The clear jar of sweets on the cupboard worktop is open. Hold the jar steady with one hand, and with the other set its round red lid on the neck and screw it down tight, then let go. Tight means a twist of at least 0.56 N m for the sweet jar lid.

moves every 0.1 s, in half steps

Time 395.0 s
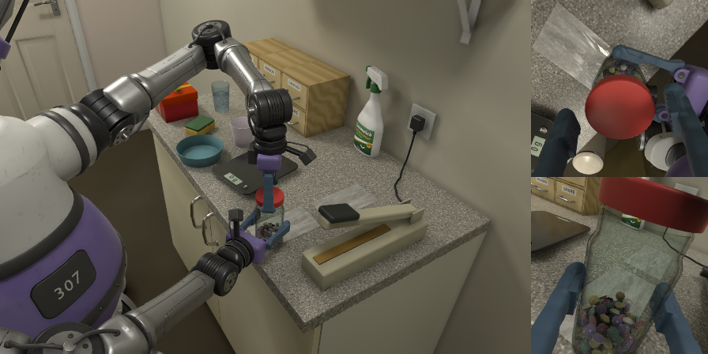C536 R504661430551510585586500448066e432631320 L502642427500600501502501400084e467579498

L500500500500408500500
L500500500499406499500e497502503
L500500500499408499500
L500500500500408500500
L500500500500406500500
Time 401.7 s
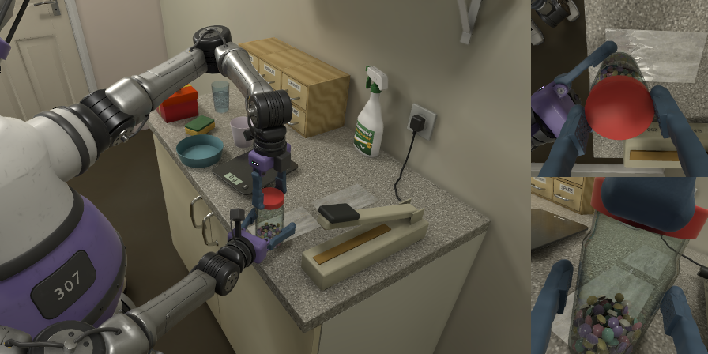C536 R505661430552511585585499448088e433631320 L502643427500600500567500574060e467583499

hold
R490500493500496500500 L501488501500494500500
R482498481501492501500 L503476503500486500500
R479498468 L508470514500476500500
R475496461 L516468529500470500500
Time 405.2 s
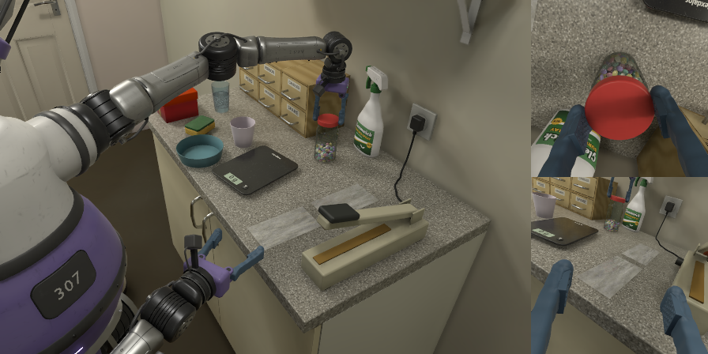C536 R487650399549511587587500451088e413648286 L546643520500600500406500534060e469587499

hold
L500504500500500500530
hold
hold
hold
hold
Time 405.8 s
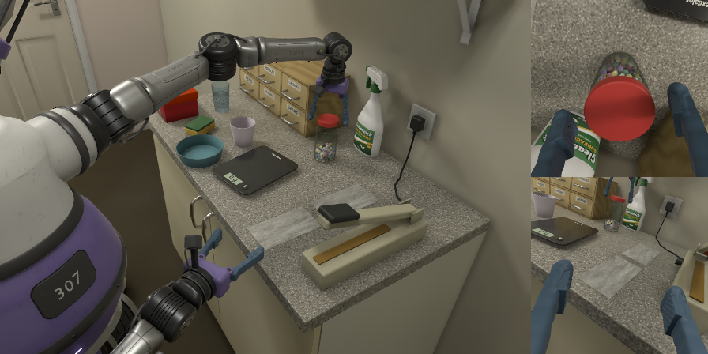C536 R487650399549511587587500451088e413648286 L546643520500600500406500534090e469587499

L499498499
L499496499
L497484500
L494466497501500499500
L485450490505500493500
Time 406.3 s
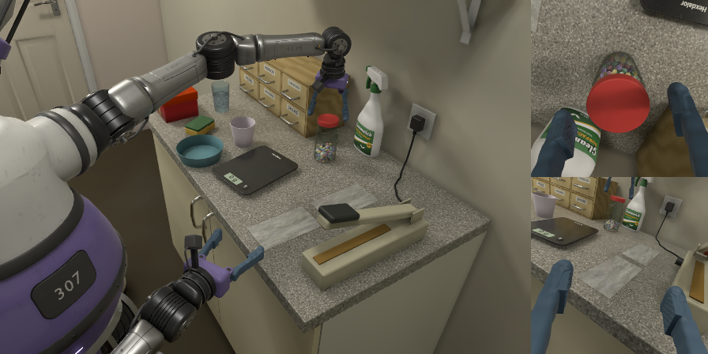C536 R487650399549510587587500451088e413648286 L545638519501600501406500534090e467587500

L477442484508502488500
L468444478514502479500
L463450475518500472500e446604536
L461452473519498471500e457598518
L457452477519498474500e464578509
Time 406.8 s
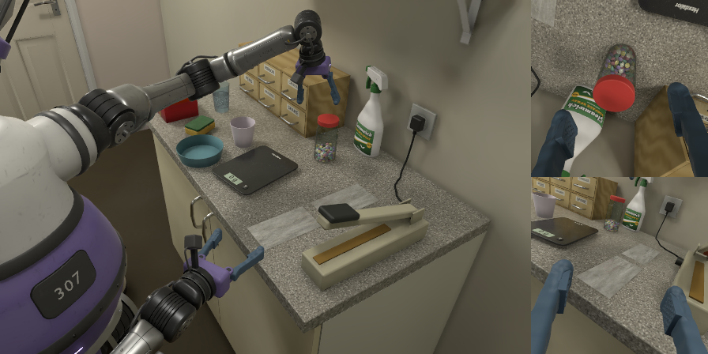C536 R487650399549511587587500451088e413647286 L536623513524596515408517535090e453607509

L463456477517500474500e473560503
L468464480515500478500
R500500500 L475474485510500485500
L483482491507500490500
L493492495
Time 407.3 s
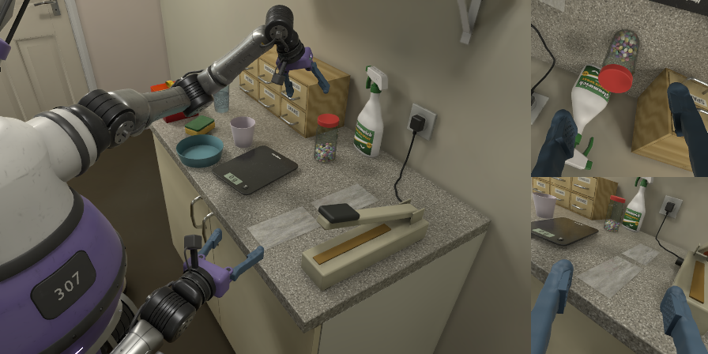C536 R487650399549510587587500451088e413648286 L529615509540588525412529537090e448619510

hold
hold
hold
hold
hold
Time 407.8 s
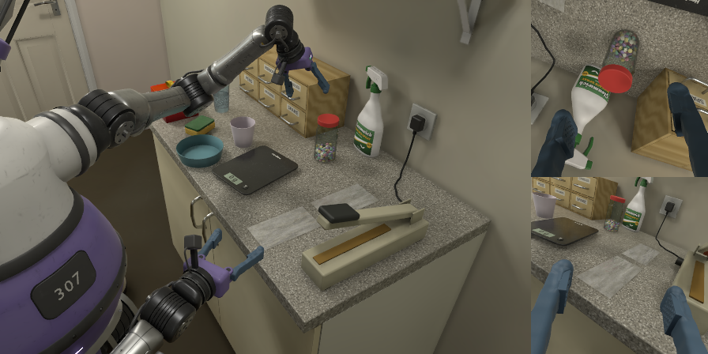C536 R487650399549510587587500451088e413648286 L529615509539588525412528537090e448618510

hold
hold
hold
hold
hold
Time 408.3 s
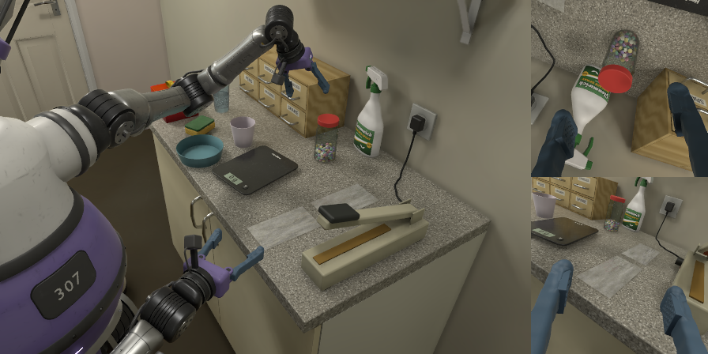C536 R487650399549511587587500451088e413648286 L529615509539588525412528537090e448618510

done
